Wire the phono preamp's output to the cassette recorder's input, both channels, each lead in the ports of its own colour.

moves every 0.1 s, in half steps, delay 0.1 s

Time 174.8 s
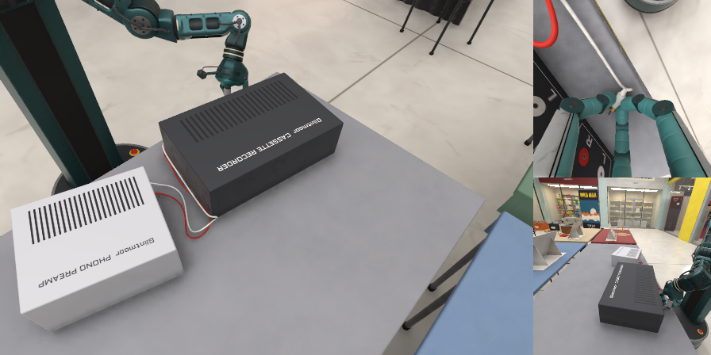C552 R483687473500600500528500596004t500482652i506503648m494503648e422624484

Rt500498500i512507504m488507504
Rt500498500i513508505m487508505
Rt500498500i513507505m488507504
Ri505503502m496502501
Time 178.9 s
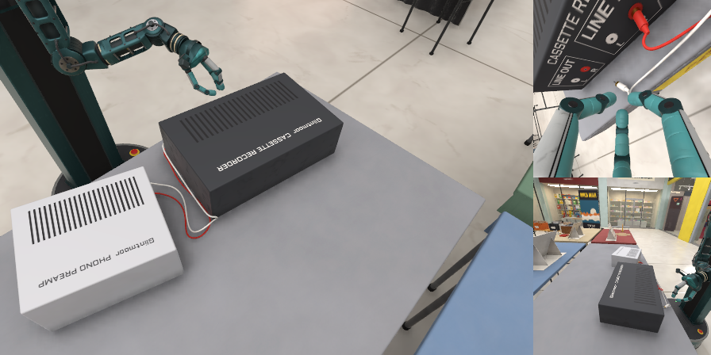C552 R470675476562573471436568536019t500482652i516509652m485509652e361655478

R513516494
R504506499499496498500
R500500500
hold
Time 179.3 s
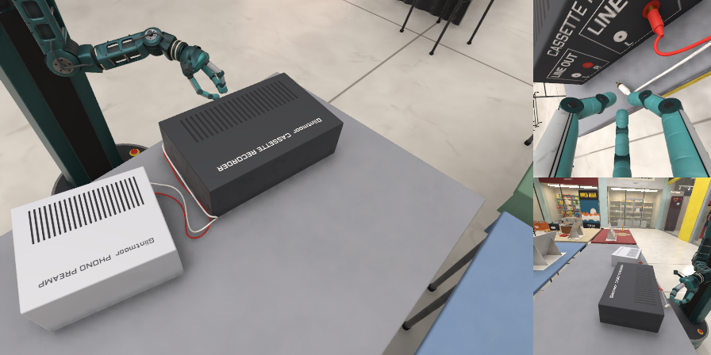C552 R472678475566570473435571526019t500482652i516509652m485509652e359655477

R503502498501500502500
R519510492502494511500
R536516485505486518500
R544520480507482522500
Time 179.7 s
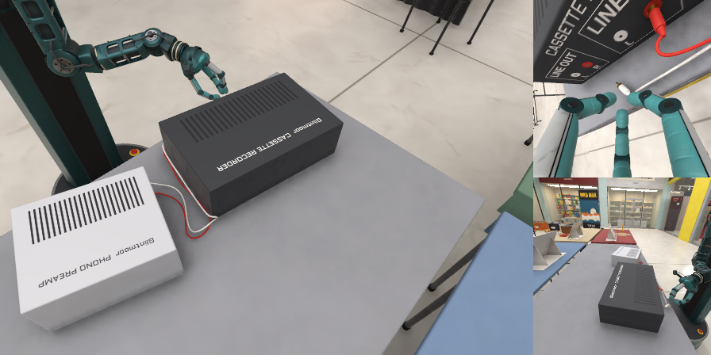C552 R474679475565572475433569526019t500482652i516509652m485509652e361655478

R543518481507482522500
R525518488
R505516497502496503500
R497516502
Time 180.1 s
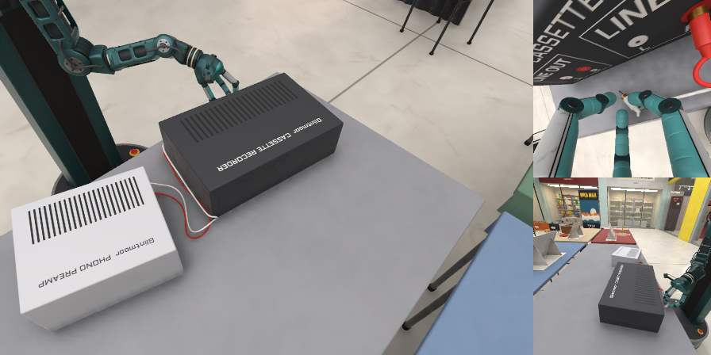C552 R482683471557581485422559520019t500482652i516509652m485509652e370654478

R497514502
R498510501
hold
hold
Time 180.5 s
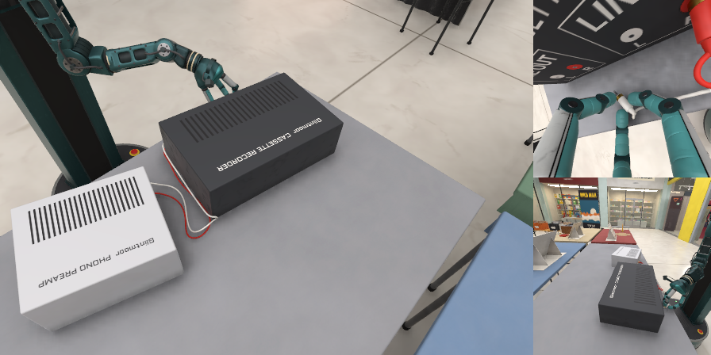C552 R481686472557581486421558520019t500482652i516509652m485509652e369654478

Rt500502500i498499500m502499500
Rt500504500i496498500m504498500
Rt500504500
Rt500504500i496498500m504498500
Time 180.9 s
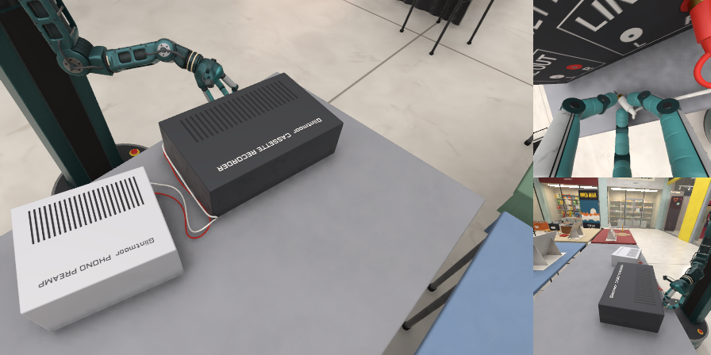C552 R481686472557581486421558520015t500484652i514508652m487508652e369654478

R500502500t500504500i501500500m499500500
Rt500502499i496498498m504498498
Rt500504497i492495495m508496495
Rt500504497i490494495m510494495
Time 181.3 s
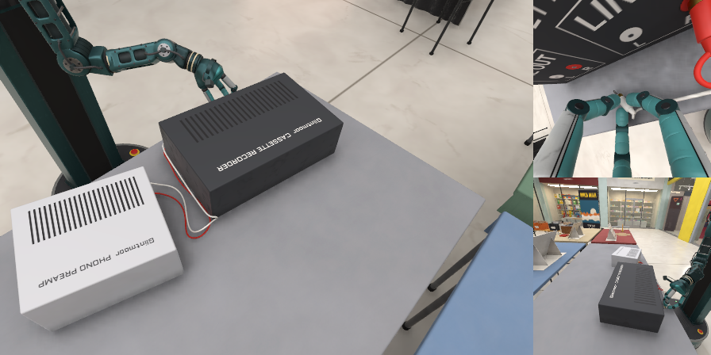C552 R481686472557581485422558520010t500488652i513507652m487507652e369654478

hold
hold
Ri491495495
hold
hold
